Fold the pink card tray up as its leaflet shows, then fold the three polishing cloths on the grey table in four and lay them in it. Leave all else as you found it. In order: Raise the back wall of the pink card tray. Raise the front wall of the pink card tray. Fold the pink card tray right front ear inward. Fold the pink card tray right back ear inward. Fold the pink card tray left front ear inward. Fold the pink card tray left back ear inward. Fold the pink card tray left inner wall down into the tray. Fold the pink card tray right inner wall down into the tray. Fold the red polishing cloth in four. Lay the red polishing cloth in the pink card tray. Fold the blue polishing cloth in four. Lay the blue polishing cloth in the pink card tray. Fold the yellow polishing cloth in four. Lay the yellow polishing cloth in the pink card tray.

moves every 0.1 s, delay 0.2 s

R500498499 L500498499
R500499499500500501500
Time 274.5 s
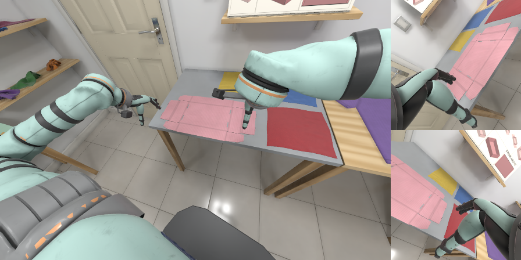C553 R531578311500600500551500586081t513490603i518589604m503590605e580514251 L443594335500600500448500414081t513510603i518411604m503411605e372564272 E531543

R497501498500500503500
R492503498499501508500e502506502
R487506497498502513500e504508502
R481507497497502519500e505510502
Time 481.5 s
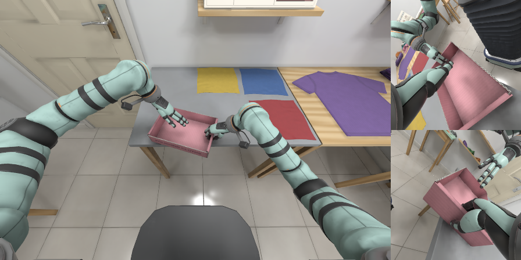C558 R519627312500600500405500532003t513543602i518558605m504559604e586610256 L467607325478596516406475521025t546413563i522380581m504372587e398570283 E500545

R514498512500496500500t505529479m500488495 L498492498500485497500
R516498513500496500500 L498493498499485497500
R517498514500496500500 L498492498499485496500
R517499514500495500500 L499493497500485496500
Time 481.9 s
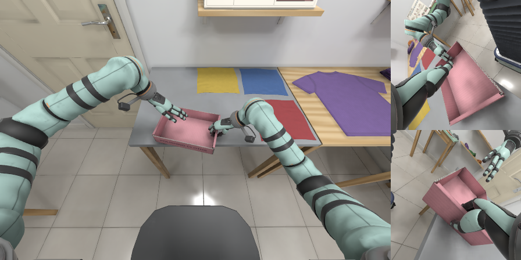C558 R524626317500600500404500527003t513543602i518558604m503559604e588608258 L467603325480597512402479502025t546413563i522380581m503372586e395568281 E500545

R516499513500496500500e500494508 L499493497500486496500
R516498514500496499500e499495508 L498494497500486496500
R517498514501496499500t504528480 L498494497500485496500
R517498514501496500500 L498495497500485497500
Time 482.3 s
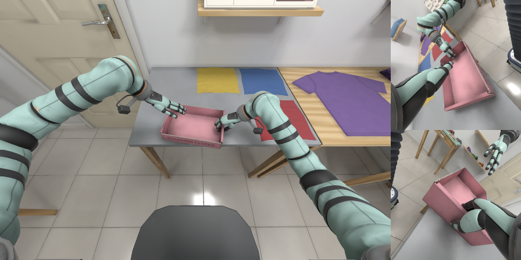C558 R531626323500600500402500521003t513543602i518558605m503559604e590605261 L466600324484598507403485480025t546413563i522380581m503372586e391567278 E500545

R518499513500496500500 L499495496500486497500
R518499513500497500500 L499495496500486496500
R518498514500497499500 L498495496500485496500
R518498514500496499500 L498496495500485496500e495503494
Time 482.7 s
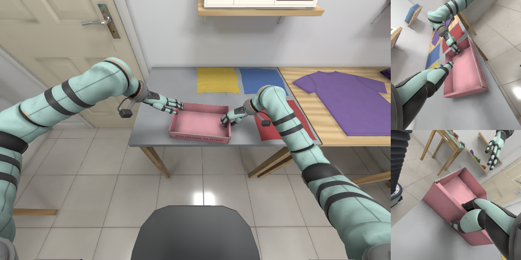C558 R539626329500600500401500514003t513543602i518558604m503559604e590602264 L465599322488599504410490458025t546413563i522380581m503372586e388565276 E500545

R518498514501496500500 L498497495500485496500
R519499513501497500500 L498497495500486497500
R519499513500497499500 L498497495500486497500
R519498514500496499500 L499498495500486496500
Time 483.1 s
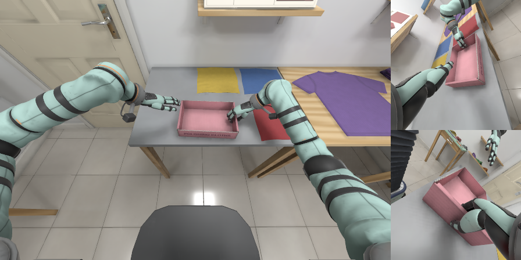C558 R547626336500600500400500509003t513543602i518558604m503559604e591597268 L465597321493600501421495439025t546413563i522380581m503372586e385566273 E500545

R519498514500496500500t504527481m501487494 L499498495500487497500
R518498513501497500500 L499498495500489498500
R515498511501497499500 L499498495500491498500
R512498507 L499498496500494498500
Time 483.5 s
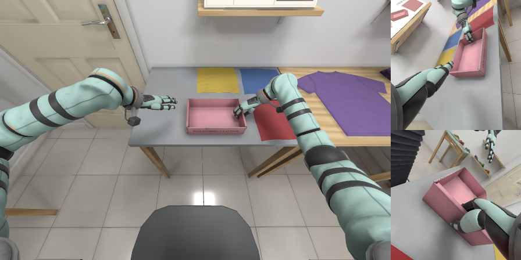C558 R556626342499600500400499503003t513543602i518558604m504559603e590592273 L464597319498600500435499424025t546413563i522380581m503372586e383565271 E500545

R507498504500499499500 L499499498500496499500
R504498502 L500499498
hold
hold
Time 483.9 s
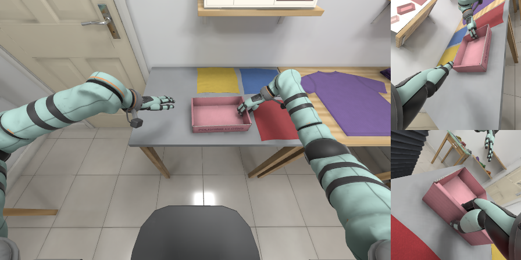C558 R560626346500600500400500500003t513543602i518558604m504559603e589589277 L464597318500600500442500418025t546413563i522380581m503372586e382565270 E500545

hold
hold
hold
R500498498t504526482m500487494
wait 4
R500500499
R500501499
R500502499
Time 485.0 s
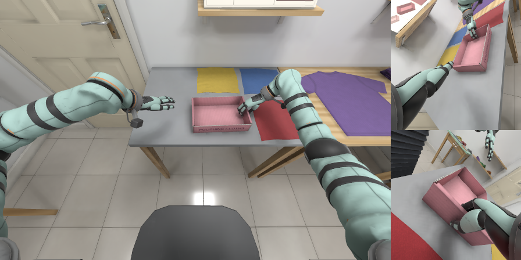C558 R561626346500600500400500500003t513542602i518558604m504558603e589588277 L464597318500600500442500418025t546413563i522380581m503372586e382565270 E500545

R500502499
R500503499
R500503499500500500500 L500499500
hold
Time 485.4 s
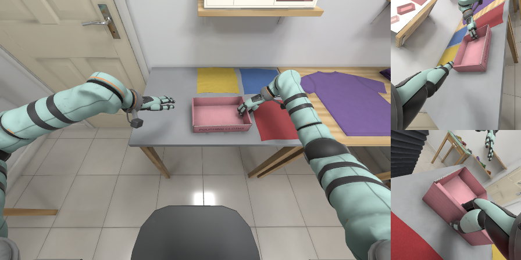C558 R561627346500600500400500500003t513542602i518557604m504558603e589589277 L464597318500600500442500418025t546413563i522380581m503372586e383565271 E500545

hold
R499499499t502514493i499489497m500493498
R498497498t499500500i500499500m500499500
Rt500499500i500501500m500501500
Rt500499500i500502500m500502500
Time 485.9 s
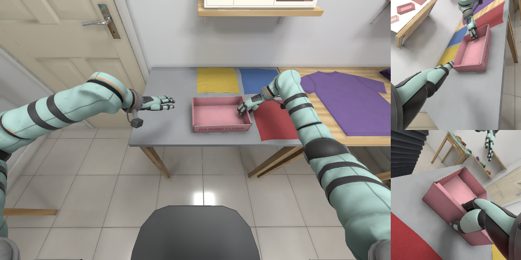C558 R560627346500600500400500500004t513541602i518558604m504558603e589588277 L464597318500600500442500418025t546413563i522380581m503372586e383565271 E500545

R500497499t500499500i500502500m500502500
Rt500499500i500502500m500502500
R500493499t500484500i500509500m500509500
R499488499t500475501i500512500m500512501
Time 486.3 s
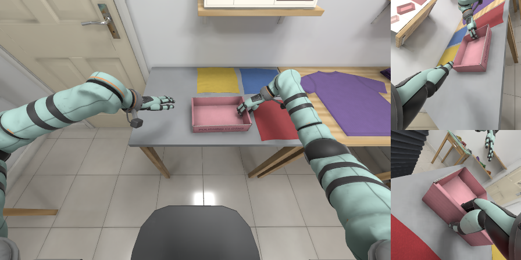C558 R560626346500600500400500500010t513538603i518560605m504561603e589589277 L464597318500600500442500418025t546413563i522380581m503372586e382565270 E500545

R499483498i499509500
R500479498i499503500m500504501
R500478499i499499501m500499501
R501479499i500497501m500497501
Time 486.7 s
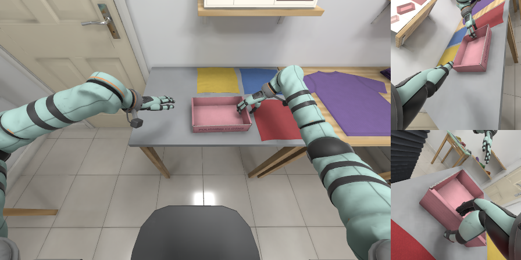C558 R560621346500600500400500500043t513517604i518571605m504572604e590587277 L464597318500600500442500418025t546413563i522380581m503372586e382565270 E500545

R502482499i500496500m500496500
R503486499t500499500i500496500m500496500
R506490499m500496500
R509494499
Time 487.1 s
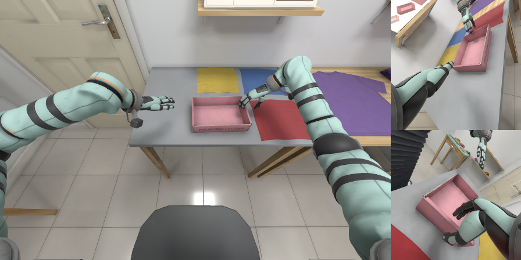C558 R561613346500600500400500500042t513514604i518568605m504569605e592584278 L464597318500600500442500418025t546413563i522380581m503372586e382565270 E500545

R509497499
R508499499
R505499499
hold
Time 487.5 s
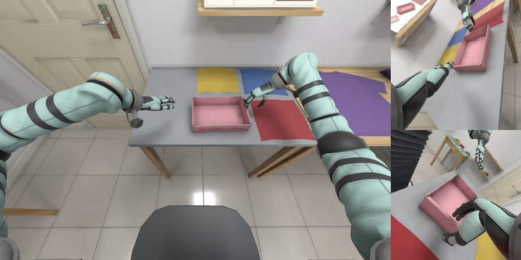C558 R564612346500600500400500500040t513513604i518566605m504566605e594582278 L464597318500600500442500418025t546413563i522380581m503372586e382565270 E500545

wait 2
R500499498
R500500498
R500502498
R499504498
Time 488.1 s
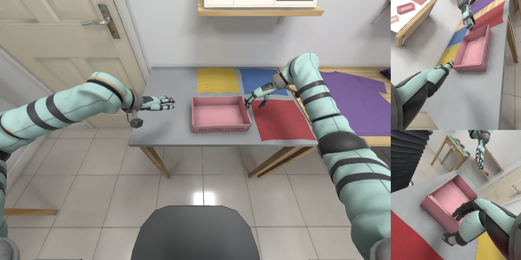C558 R565612346500600500400500500040t513513604i518566605m504566605e594582278 L464597318500600500442500418025t546413563i522380581m503372586e382565270 E500545

R499504498
R500503498
R500502498
R500503498
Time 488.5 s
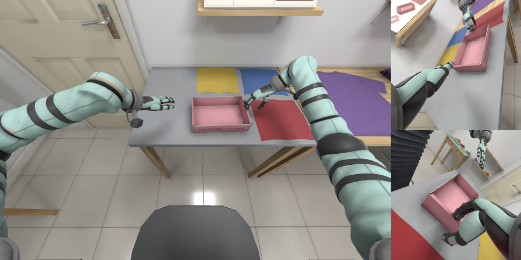C558 R565614345500600500400500500040t513513604i517566605m504566605e594583277 L464597318500600500442500418025t546413563i522380581m503372586e382565270 E500545

hold
hold
Ri501501500
hold
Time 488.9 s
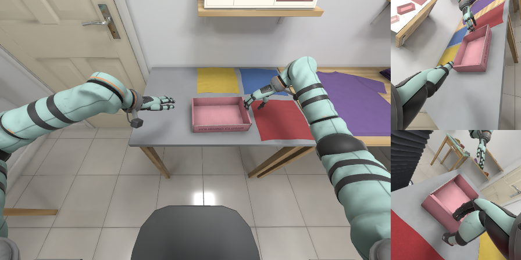C558 R565614346500600500400500500040t513513604i517565605m504566605e594583278 L464597318500600500442500418025t546413563i522380581m503372586e383565271 E500545

hold
R500501499t500495500i502506500m500505500 L501498500500499500500
R500500499t500490501i502513501m500512500 L502499500
R500496498t500485500i502521499m500520499 L503499500501498500500
R500493498t500483499i501525496m499524498 L504499500501497499500
R500489499t500482497i500520495m500518498e497497503 L505499501501496499500
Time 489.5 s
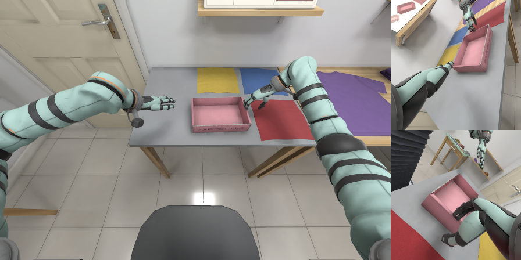C558 R565614346500600500400500500049t513509604i518570605m504570605e594583278 L464597318500600500443500418025t546413563i522380581m503372586e383565271 E500545

R500487499t500485495i499510496m500511497 L506500501501496500500
R499488498500504500500t500491496i499502498m500504498 L507500501502495500500
R499489497500509501500i499499500 L508501502502494499500
R498490495501513501500 L508501502501494499500
